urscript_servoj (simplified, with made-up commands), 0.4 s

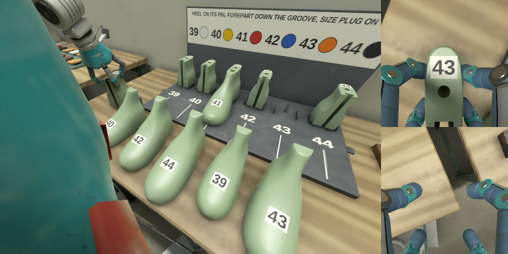R joints 80 88 -86 136 -107 67 29, 383 -325 225, 31 -1 -95, -72 -66 -23, 65, tips 0 -40 123, 39 0 123, 0 39 123, -39 0 123. L joints 36 119 -94 126 -142 27 56, 215 603 103, 27 24 -93, 96 -7 26, 43, tips 0 27 122, 29 0 122, 0 -29 122, -28 0 122. Torso joints 513. Base. Head 51 43. Camera 128 64 312, 46 57 -68, 78 -63 0
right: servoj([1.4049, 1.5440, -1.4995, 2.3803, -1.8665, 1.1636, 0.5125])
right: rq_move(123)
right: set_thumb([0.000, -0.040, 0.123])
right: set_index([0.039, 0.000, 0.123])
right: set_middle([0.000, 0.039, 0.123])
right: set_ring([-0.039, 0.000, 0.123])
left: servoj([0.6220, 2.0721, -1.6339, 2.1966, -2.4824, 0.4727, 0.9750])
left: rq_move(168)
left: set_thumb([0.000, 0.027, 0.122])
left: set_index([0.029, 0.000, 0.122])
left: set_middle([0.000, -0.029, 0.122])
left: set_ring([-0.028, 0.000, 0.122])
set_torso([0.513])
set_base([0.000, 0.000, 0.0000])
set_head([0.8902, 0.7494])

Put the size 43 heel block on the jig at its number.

right: servoj([1.4049, 1.5443, -1.4996, 2.3797, -1.8661, 1.1631, 0.5116])
right: rq_move(121)
right: set_thumb([0.000, -0.039, 0.123])
right: set_index([0.040, 0.000, 0.123])
right: set_middle([0.000, 0.040, 0.123])
right: set_ring([-0.040, 0.000, 0.123])
left: servoj([0.6158, 2.2183, -1.4763, 2.2931, -2.1765, 0.5207, 0.7258])
left: rq_move(198)
left: set_thumb([0.000, 0.000, 0.107])
left: set_index([-0.010, 0.000, 0.097])
left: set_middle([0.000, 0.010, 0.098])
left: set_ring([0.010, 0.000, 0.098])
